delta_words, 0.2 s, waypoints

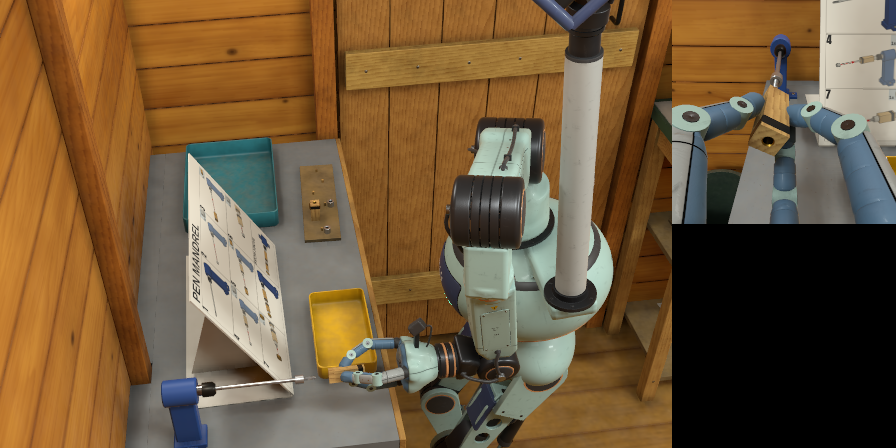R -13 1098 960, -99 -1 -13, -12 49 86, 12, tips 0 -26 147, 6 5 145, -6 5 145. Base. Camera 1219, -2 63 78, 100 3 0

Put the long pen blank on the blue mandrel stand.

R left 6 near 2 close 12t500511496i496493496m505492495 B500500500
